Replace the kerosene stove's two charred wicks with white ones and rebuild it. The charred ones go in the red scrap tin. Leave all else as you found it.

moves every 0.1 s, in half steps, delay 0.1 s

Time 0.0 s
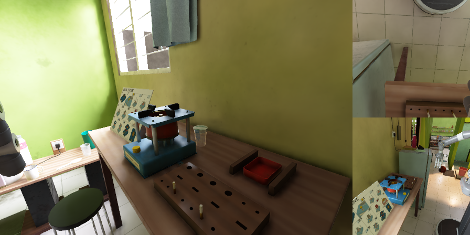C516 R463519264500600500439500579152t500408676i530590678m500590678r470590678e372412250

hold
B504500501
B513500505
B526500509
B538500513
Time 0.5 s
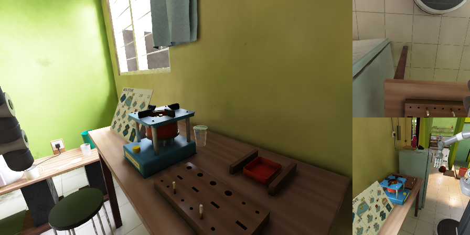C516 R465518267500600500438500579152t500408676i530590678m500590678r470590678e374412252

B548501517
B556501520
B560501520
B561501521
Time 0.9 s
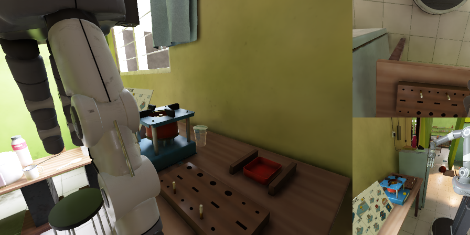C516 R481518288500600500434500575152t500408676i530590678m500590678r470590678e389412266

R500500502 B560501521
B556501519
B549501517
R497498497 B539501514
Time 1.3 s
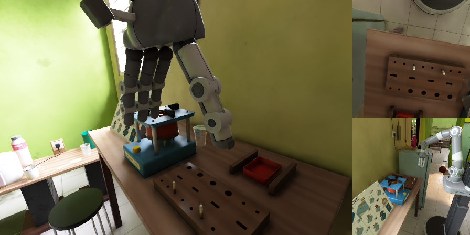C516 R498519314500600500430500571152t500408676i530590678m500590678r470590678e408412286

B527501509
R497498495 B514500504
hold
hold
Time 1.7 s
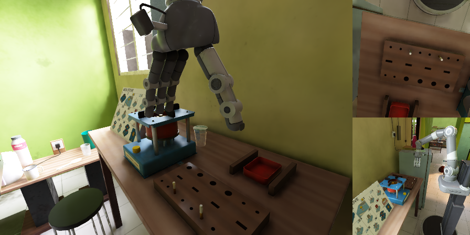C516 R505519324500600500428500569152t500408676i530590678m500590678r470590678e417412297

hold
hold
hold
hold
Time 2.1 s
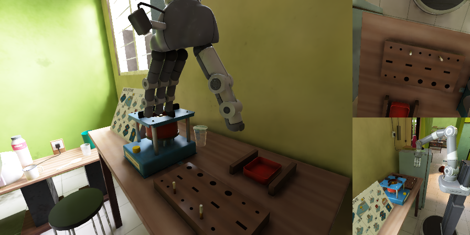C516 R504519324500600500428500569152t500408676i530590678m500590678r470590678e417412297

hold
R495498507t500508500i500492500m500492500r500492500
R489496517t500512500i500488500m500488500r500488500
R477492534i500489500m500489500r500489500
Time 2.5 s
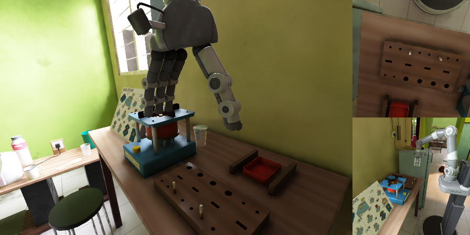C516 R504518325500600500428500570151t500412677i530586679m500586679r470586679e416412297

R468488548t500509499i500490499m500490499r500490499
R459484563500498500500t500507499i500489499m500489499r500489499
R451480573t500507500i500489500m500489500r500489500
R446480578t500507500i500495500m500495500r500495500
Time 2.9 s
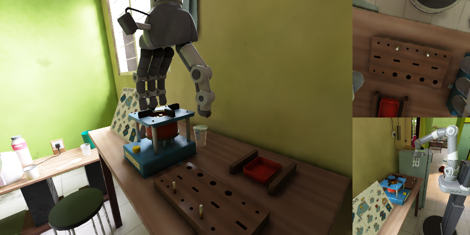C516 R496515336500600500427500569124t500423676i530571678m500571678r470571678e412411299

R447480580t500507500i500496500m500496500r500496500
R447480582500498502500t500504500i500499500m500499500r500499500
R449480582t500504501i500494500m500494500r500494500
R447480580500498500500t500500499i500498500m500498500r500498500
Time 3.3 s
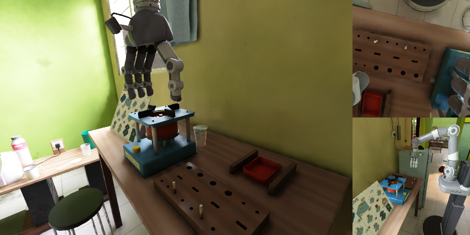C516 R484511354500600500427500568113t500430676i530566678m500566678r470566678e407410302

R447480580t500502500i500498500m500498500r500498500
R445480580502498502500t500514500i500494500m500494500r500494500
R447480580t500503500i500501500m500501500r500501500
R449480580
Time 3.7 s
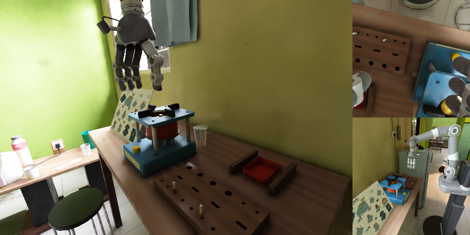C516 R472506372500600500426500567103t500435677i530561678m500561678r470561678e405410305

R447480582500498500500t500496499
R447480582
R447480580
R448480578502498502500
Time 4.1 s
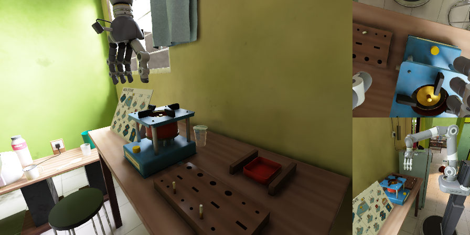C516 R462502388500600499426501567107t500433676i530564678m500564678r470564678e408411309

R450482577e531512526
R456484568500498500500
R465488553500498500500
R476492536
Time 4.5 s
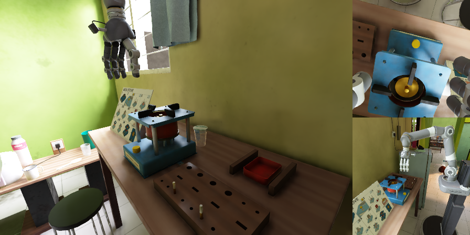C516 R451498405500600499425501566108t500433676i530564678m500564678r470564678e414414315

R486494520
R494496508
hold
R500500500
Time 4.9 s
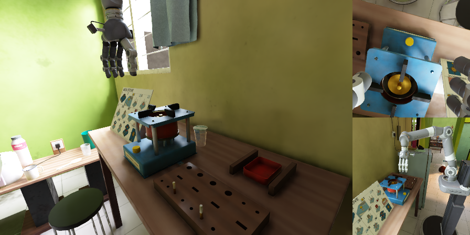C516 R447497410500600500425500566108t500433676i530564678m500564678r470564678e416415318

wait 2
R501506504500496500500
R500512508500492502500
R500522516502488502500
R502532526502482502500
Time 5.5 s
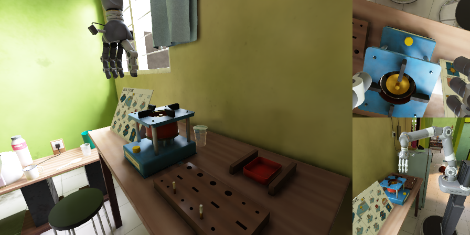C516 R447498411499600500423500563108t500433676i530564678m500564678r470564678e417415319

R502544534501474504500
R501552541501470504500
R502556543503468503500
R500556543503466505500
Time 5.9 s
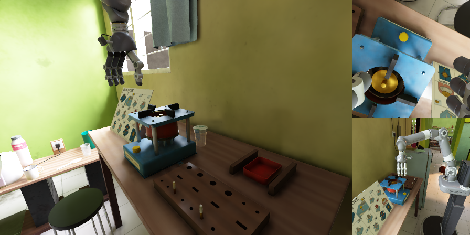C516 R447506417497600500414498551108t500433676i530564678m500564678r470564678e425420325

R500556543503466505500
R501554541503468503500
R502546536505474503500
R500536529505480503500
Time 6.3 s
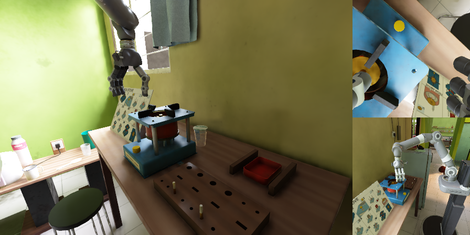C516 R447520428493600500403493524108t500433676i530564678m500564678r470564678e434428333

R500524518502486502500
R500514510500490500500
R499508504
R500502500502500500500
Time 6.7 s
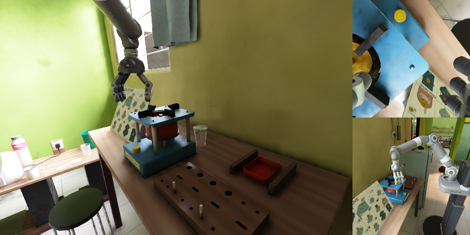C516 R447526433492600501401492512108t500433676i530564678m500564678r470564678e438432338

hold
hold
R500506502t500499500i500501500m500501500r500501500
R503516503
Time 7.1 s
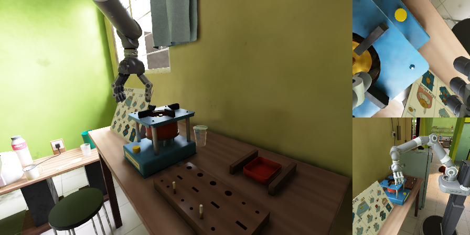C516 R447526433492600501401492512108t500433676i530564678m500564678r470564678e438432338

R505532505
R508546506i500501500m500501500r500501500
R506552507500502500500
R503550503
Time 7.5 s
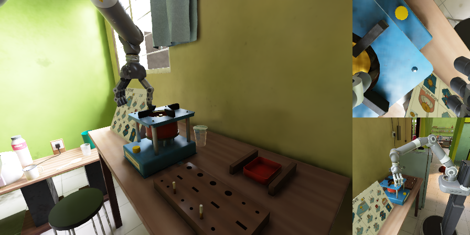C516 R448533434492600501401492512109t500433676i530565678m500565678r470565678e440435340

R500546500
R500540500
R498530500e513512503
R496518499
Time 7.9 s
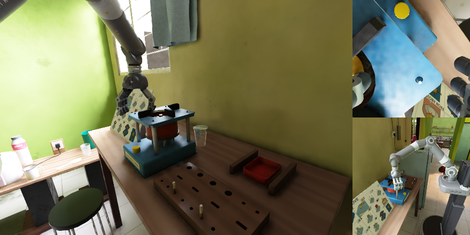C516 R449542435492600501401491513109t500433676i530565678m500565678r470565678e442438343

R496508499
R498502500
hold
hold
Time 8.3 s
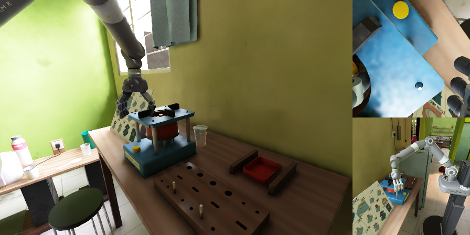C516 R448546435492600501401492513109t500433676i530565678m500565678r470565678e444440343

Rt500505500i500496500m500496500r500496500
Ri500495500m500495500r500495500
Rt500505500
Ri500495500m500495500r500495500
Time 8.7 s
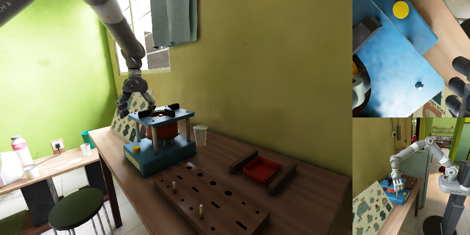C516 R448546435492600501401492513102t500436676i530561678m500561678r470561678e444440343

Rt500502500i500495500m500495500r500495500
Rt500502500i500495500m500495500r500495500
Rt500503500i500495500m500495500r500495500
Rt500499500i500495500m500495500r500495500
Ri500495500m500495500r500495500
Ri500495500m500501500r500495500
